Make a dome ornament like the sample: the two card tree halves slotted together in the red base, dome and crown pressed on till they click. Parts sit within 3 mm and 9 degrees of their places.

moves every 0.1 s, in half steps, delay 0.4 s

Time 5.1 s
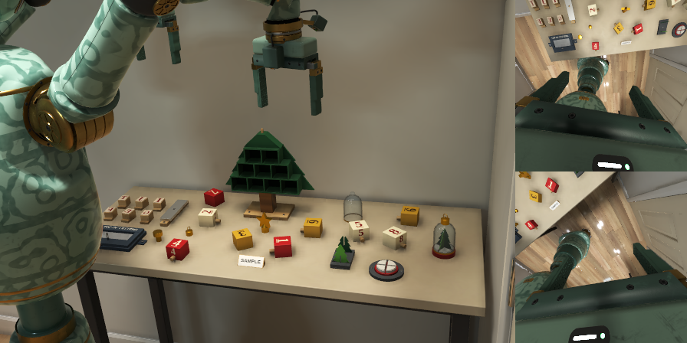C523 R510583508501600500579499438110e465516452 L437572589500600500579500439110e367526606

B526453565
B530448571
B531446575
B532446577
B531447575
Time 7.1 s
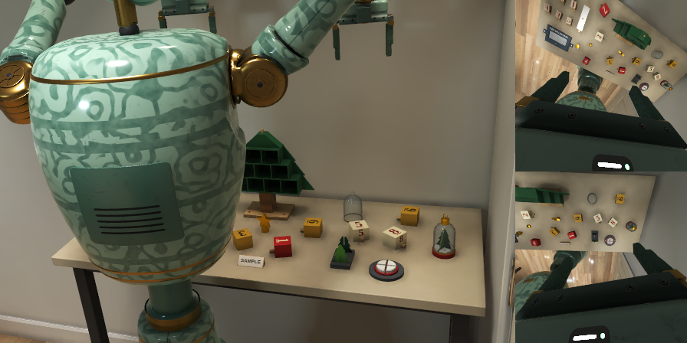C523 R559582600501600500600499495110e554516528 L452572623500600500600500495110e385525597

R502506499500498500500
R504514500498492501500
R506526499496486502500
R509540500496480500500e530536509
R511552499496474500500e540550510
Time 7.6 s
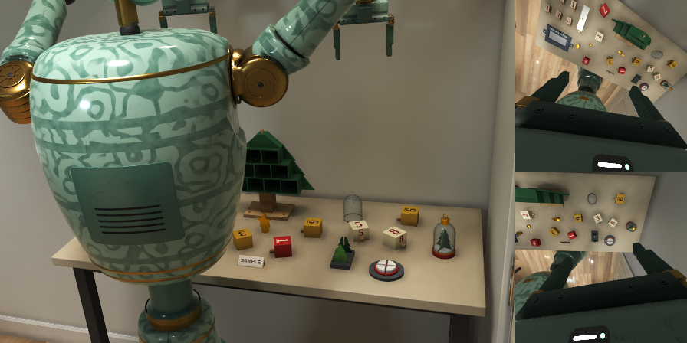C523 R559583600501600500600499495110e554516528 L453572623500600500600500495110e385525597

R512564500495468503500e544560510
R512576500495464503500e546572514
R509586500497460504500e547586511
R506594499497456504500e545598507
R504602498499454503500e541610505
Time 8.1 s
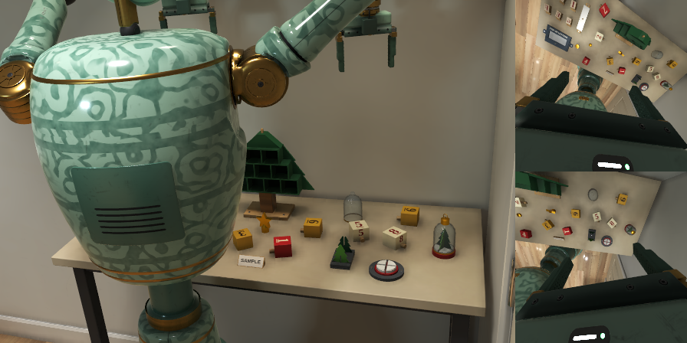C523 R561591600500600497600500509110e561523530 L453572623500600500600500495110e385526597

R499608498502454504500e533616502
R495612498503454505500e525626496
R486614496505456504500e514634492
R481614494506458503500e502636487
R476610493508460502500e489634481
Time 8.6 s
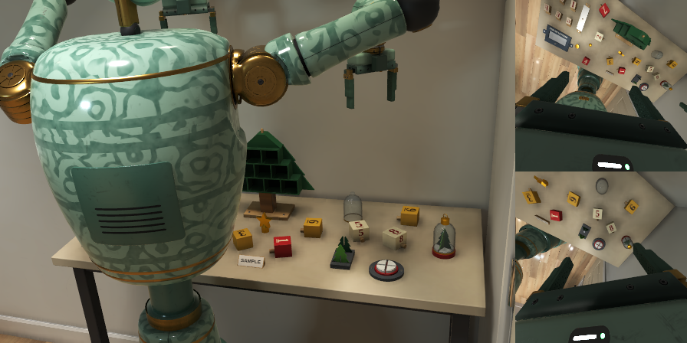C523 R563615600499600493589504546110e573547533 L453572624500600500600500495110e385526597

R474608487507464501500e477632474
R471600484507468501500e465628469
R466594480507472501500e456618465
R466586475506476499500e448608462
R468578474505480497500e442596461
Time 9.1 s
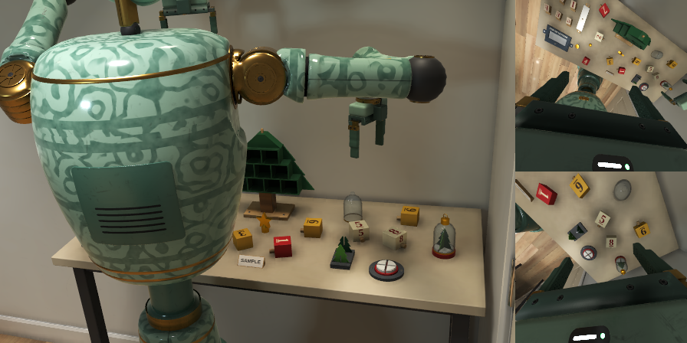C523 R560643599497600495566506575110e575583530 L453572624500600500600500495110e385526597

R467570473505482497500e439584463
R469562472503486496500e438572465
R473552471500490496500e440560469
R477542474501492497500e446548472
R480534477499494498500e454538475
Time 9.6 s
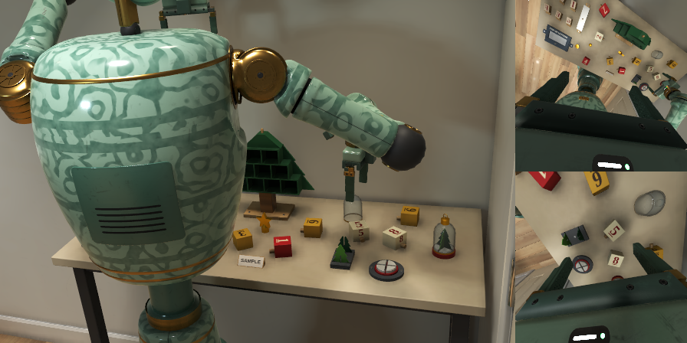C523 R552671592497600500541501591110e563613521 L453572623500600500600500495110e385526597

R484526479499494498500e463528482
R487518484499496498500e473518488
R493510490e485510492
R498504496499500498500e495504498
Re498500501
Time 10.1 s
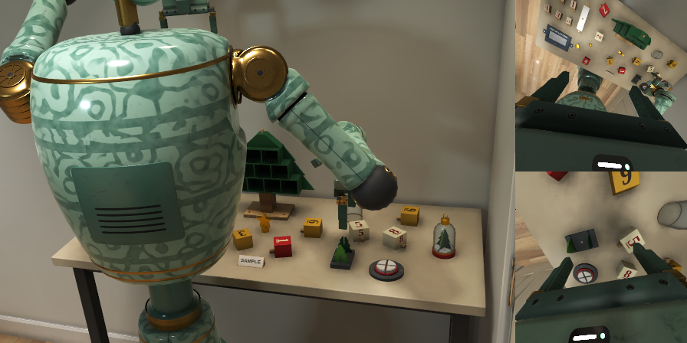C523 R545685585499600501532500595110e548628513 L453572623500600500600500495110e385526597

hold
hold
R497502495500500500469
R496506489500500500460
R495510487500500500460
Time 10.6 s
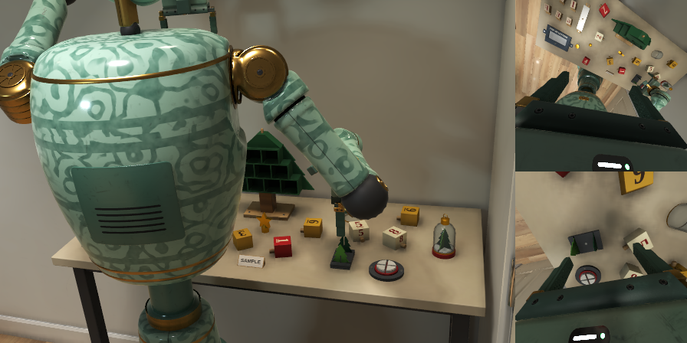C523 R543688583500600500530500595110e544631511 L453572623500600500600500495110e385525597

R495510487501502502460
R496510489501502502467
R497514490500500500492
R497526495
R499536498500500500497
